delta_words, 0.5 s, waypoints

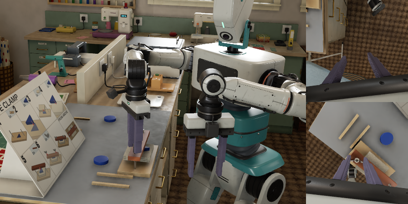R -40 602 1247, 0 100 0, -41 0 91, 40. L 163 573 1040, 0 100 0, 99 0 13, 69. Base. Camera 732, 1 34 94, 100 -3 0

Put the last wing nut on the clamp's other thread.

R right 2 near 2 cw 2 open 30 L near 1 cw 1 B500500500
